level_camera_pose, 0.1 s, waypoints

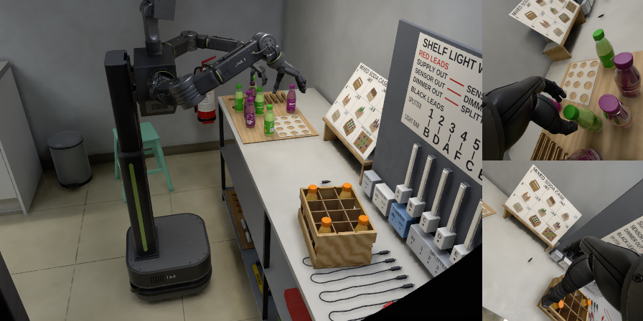R 162 554 1376, 0 100 0, 98 0 21, 81, tips 13 -10 103, 18 89 104, 3 90 105, -11 90 102, -24 88 86. L 84 805 2105, -1 100 0, -89 -1 46, 48, tips 13 -9 105, 20 -70 106, 5 -69 106, -9 -33 56, -18 -33 50. Base. Camera 1806, 0 52 85, 100 1 0
R541638594500600500598500521081t500500500i500500500m500500500r500500500l500500500 L521701776499600500411499546048t500500500i500500500m500500500r500500500l500500500 B500500500

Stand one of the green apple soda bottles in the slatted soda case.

R541639594500600500598500522081 L524709777500600501412500547040t500496500i500503500m500505500r500499499l500500498
